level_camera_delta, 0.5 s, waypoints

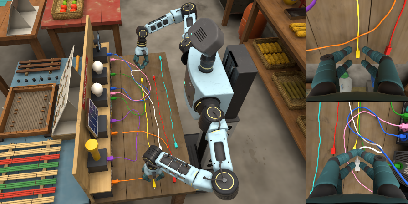R -80 1111 1164, -4 92 -38, -96 -15 -24, 0, tips 18 -4 129, 19 5 130, -19 12 130, -19 -11 131. L -3 1161 451, 0 100 0, 99 0 12, 21, tips 19 19 131, 19 -19 131, -19 -19 131, -19 19 131. Base. Camera 1229, 0 79 62, 100 0 0

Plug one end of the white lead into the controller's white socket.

R487505409511453508500t500530476i500457455m500454460r500546457 L500499500500500500501t500500500i500500500m500500500r500500500 B500501500
